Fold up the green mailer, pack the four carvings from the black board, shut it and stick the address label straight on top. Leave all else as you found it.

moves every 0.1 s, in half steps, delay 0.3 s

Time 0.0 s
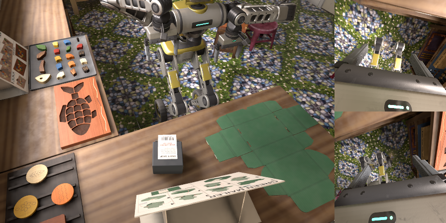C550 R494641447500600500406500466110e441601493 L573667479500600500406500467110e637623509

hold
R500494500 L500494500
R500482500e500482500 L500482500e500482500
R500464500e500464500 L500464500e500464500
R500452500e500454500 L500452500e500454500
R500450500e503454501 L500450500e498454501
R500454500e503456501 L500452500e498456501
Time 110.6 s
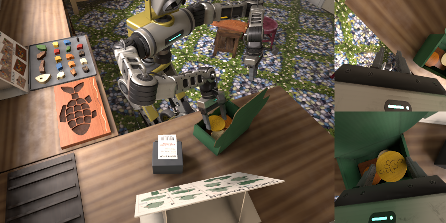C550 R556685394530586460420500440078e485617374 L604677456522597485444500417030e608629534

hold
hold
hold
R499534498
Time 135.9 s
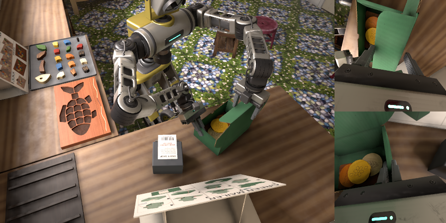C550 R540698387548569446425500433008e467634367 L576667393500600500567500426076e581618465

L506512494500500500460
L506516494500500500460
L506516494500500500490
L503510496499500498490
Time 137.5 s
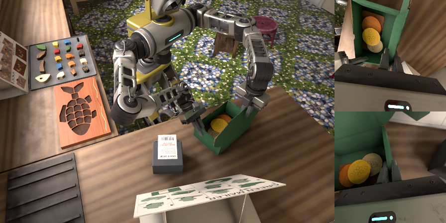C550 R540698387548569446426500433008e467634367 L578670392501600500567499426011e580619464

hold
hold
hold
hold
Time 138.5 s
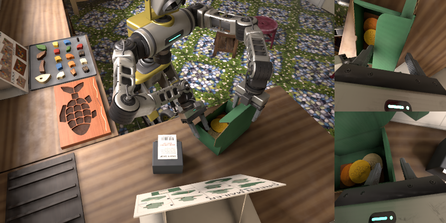C550 R539692387542577452426499433050e463627367 L577669397501600500567499426084e586618470

R450456430485436531500 L576498572
R469462428482430533500 L580500575
R494464428478426535500 L582500574500500500500
R532468430477422538500 L580500549492500493500
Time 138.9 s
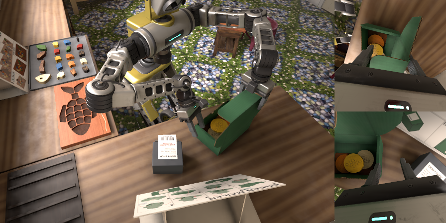C550 R531681377536586463449485415050e446619369 L588668410501600499567499426084e596617482

R561472432477418538500e571466493 L575498516481500483500
R577474432476416539500e593464494 L570498470469500469500
R577474437476418536500e598474499 L562496438458500461500
R551486460484446525500 L535496448468500472500
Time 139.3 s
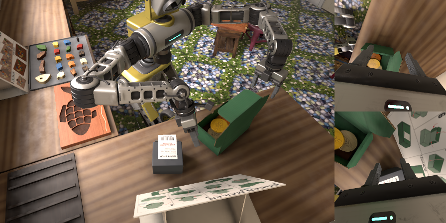C550 R530673362532590470506466406050e441617371 L606668424503600496567495426084e604618498

R519496485 L512498480
R501500497498496501500
L499498498
hold
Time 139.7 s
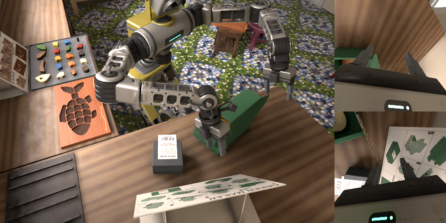C550 R544668350525593473561463430050e459611370 L618668416524593473562464431084e605619503

hold
hold
hold
hold
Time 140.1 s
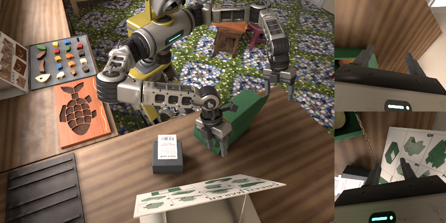C550 R545668349525593473562463431050e459611370 L618667415525593472562462431084e605619503

hold
R504500503 L496502497500500500466
R507500505 L494502494
R509500504501502502500 L493504492503502501500
R509500504 L491502491
R514500508 L487502489501500502500
R515500515 L484500488
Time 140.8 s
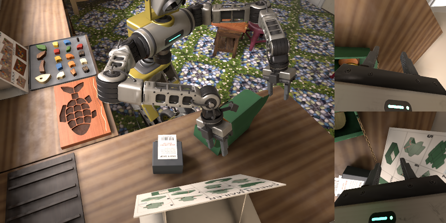C550 R545668350525593472562463431050e460611370 L617667415525593472562462431050e605619502

R506502519 L481502495
R495502521 L480502504
R494502526 L474502507
R495502528 L473502506
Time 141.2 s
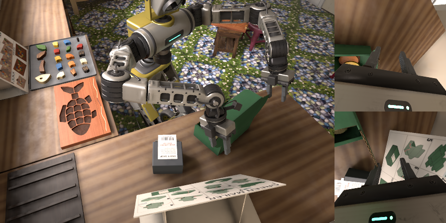C550 R548668352524593473562464430050e463611370 L615668412524593473562464431050e604619499

R495502528 L473502506
R496504530502500499500 L471502505
R496504539 L461504508
R497504548e497488504 L452504508
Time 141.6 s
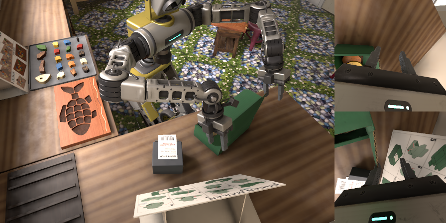C550 R545668355523593472562464431050e461611370 L612668415525593474562464430050e605619501

R501502552 L446504502
R508502552 L447502495
R516502550 L449502487e491486480
R522500545 L453500480e489488472
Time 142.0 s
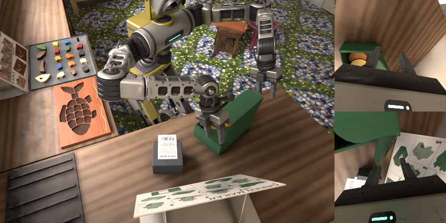C550 R544668363524593473562464431050e460609371 L604668417525593473562464430050e605618503

R530498534500504500500 L459500472494496506500e491496475
R532498521502508499500 L471500468491492512500e494506481
R522498511502506499500 L487498480493492508500
hold
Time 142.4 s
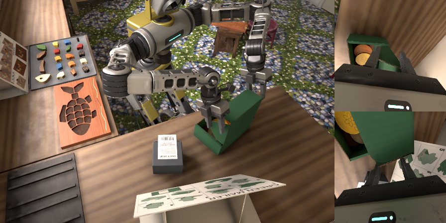C550 R547669374524593472562464430050e465607372 L594668415525593473562464431050e603616498

L492498493
hold
hold
R491508521489496488500 L478508510486504492500
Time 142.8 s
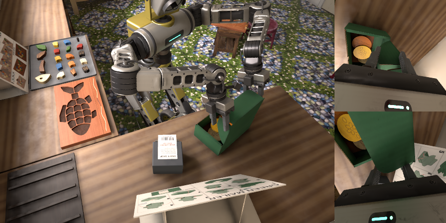C550 R551668376522593471558464427050e470606373 L591668412522593471568464436050e603617496

R477516538478496478500 L464516527476504481500
R469524547478494476500 L458524535472504479500
R471530543481494478500 L458530532477504483500
R471536543490494485500 L458536532484504493500
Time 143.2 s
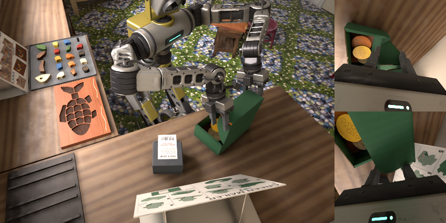C550 R550669377524591468557459428050e469606373 L590669412525591468567460438050e603616497

R471542543e502512495 L458542532493506499500
R471548543508492502500e505514497 L458550532504508507500
R473554542516492509500 L459556534512510514500
R476560536519492514500 L464560529515510519500
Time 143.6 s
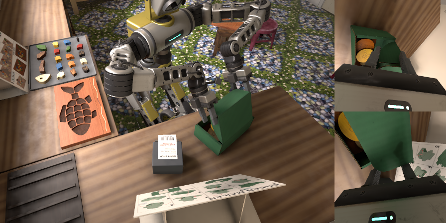C550 R542674385538581454549441436050e465608372 L582674421537581454561441447050e605619503

R480558529518492515500 L472560524515508519500
R490536519512494509500 L483538514510506510500
R493512504 L495512507
R480490477499498498500 L523490517499502498500
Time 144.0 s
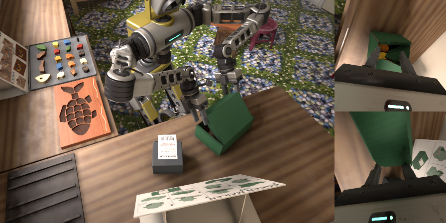C550 R536685393535586462553449433050e465612370 L575685428529585456563449442050e607624504

R466476455495500496500 L548478528498500496500
R474480466 L538482523498500496500
R491494487 L514492508
R499500498498500501500
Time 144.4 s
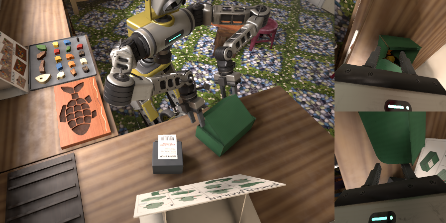C550 R532688392534588467556453432050e457614369 L577688432525587459564453440050e608625511

hold
R500500500
hold
hold
